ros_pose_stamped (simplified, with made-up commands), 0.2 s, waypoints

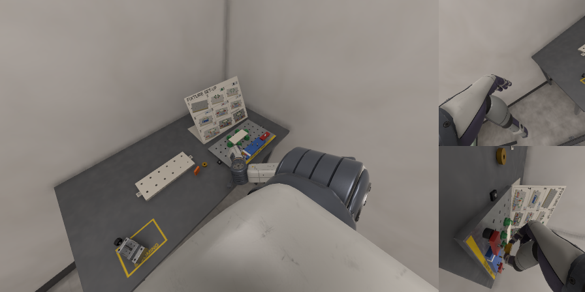R 360 -477 80, 0 -84 -54, 100 0 1, 12, tips 15 28 124, 15 66 125, 7 45 63, -10 43 56, -22 42 50. L 332 511 484, 0 0 -100, -100 0 0, 96, tips 15 12 123, 21 -106 124, 4 -106 125, -13 -107 122, -28 -104 102. Base. Head -45 50. Camera 105 -54 720, 45 -45 -77, -71 -71 0
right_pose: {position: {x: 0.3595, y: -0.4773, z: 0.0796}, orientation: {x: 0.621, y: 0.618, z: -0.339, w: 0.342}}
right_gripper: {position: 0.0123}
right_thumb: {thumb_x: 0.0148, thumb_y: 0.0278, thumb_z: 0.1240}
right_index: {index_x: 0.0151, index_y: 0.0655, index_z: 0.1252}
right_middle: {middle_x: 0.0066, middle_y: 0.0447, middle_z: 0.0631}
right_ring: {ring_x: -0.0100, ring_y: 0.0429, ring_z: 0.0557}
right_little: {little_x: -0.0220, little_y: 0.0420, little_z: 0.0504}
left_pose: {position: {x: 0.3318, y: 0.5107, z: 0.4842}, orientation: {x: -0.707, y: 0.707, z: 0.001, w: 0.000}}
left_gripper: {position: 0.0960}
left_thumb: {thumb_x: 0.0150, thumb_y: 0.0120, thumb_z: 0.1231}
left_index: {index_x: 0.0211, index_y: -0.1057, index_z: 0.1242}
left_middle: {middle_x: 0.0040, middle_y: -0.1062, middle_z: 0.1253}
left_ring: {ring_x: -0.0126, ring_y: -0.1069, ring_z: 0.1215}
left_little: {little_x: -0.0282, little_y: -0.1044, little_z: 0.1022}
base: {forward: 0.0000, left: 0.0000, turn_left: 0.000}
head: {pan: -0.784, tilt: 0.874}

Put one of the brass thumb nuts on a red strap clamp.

right_pose: {position: {x: 0.3595, y: -0.4772, z: 0.0773}, orientation: {x: 0.623, y: 0.621, z: -0.335, w: 0.337}}
right_gripper: {position: 0.0000}
right_thumb: {thumb_x: 0.0161, thumb_y: 0.0383, thumb_z: 0.1213}
right_index: {index_x: 0.0167, index_y: 0.0541, index_z: 0.1223}
right_middle: {middle_x: 0.0066, middle_y: 0.0448, middle_z: 0.0632}
right_ring: {ring_x: -0.0103, ring_y: 0.0423, ring_z: 0.0560}
right_little: {little_x: -0.0215, little_y: 0.0416, little_z: 0.0507}
left_pose: {position: {x: 0.3318, y: 0.5108, z: 0.4842}, orientation: {x: -0.707, y: 0.707, z: 0.001, w: 0.000}}
head: {pan: -0.781, tilt: 0.874}
